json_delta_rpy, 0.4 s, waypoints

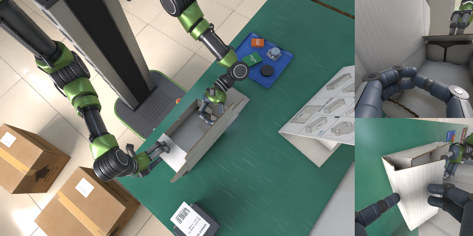R 451 -216 87, 24 75 -61, 3 62 78, 44, tips 0 -31 129, 12 30 131, -12 30 131. L 513 -25 81, 46 -87 -18, -88 -42 -23, 0, tips 0 4 129, 12 -4 130, -12 -4 131. Base. Camera 627 -229 846, -29 18 -94, 76 64 -11

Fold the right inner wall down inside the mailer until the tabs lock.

{"right": {"position": {"x": 2.3, "y": 28.1, "z": -9.5}, "rotation": {"roll": -17.2, "pitch": 0.9, "yaw": 0.1}, "grip": 0.33, "thumb": {"thumb_x": 0.0, "thumb_y": 1.6, "thumb_z": -0.3}, "index": {"index_x": 0.0, "index_y": -0.2, "index_z": 0.1}, "middle": {"middle_x": 0.0, "middle_y": -0.3, "middle_z": 0.2}}, "left": {"position": {"x": -2.4, "y": 0.4, "z": -6.2}, "rotation": {"roll": -1.1, "pitch": 0.6, "yaw": -0.1}, "thumb": {"thumb_x": 0.0, "thumb_y": -2.3, "thumb_z": -1.4}, "index": {"index_x": 0.0, "index_y": 3.2, "index_z": -2.2}, "middle": {"middle_x": 0.0, "middle_y": 3.1, "middle_z": -1.3}}, "base": {"forward": -0.7, "left": -0.2, "turn_left": 0.0}}
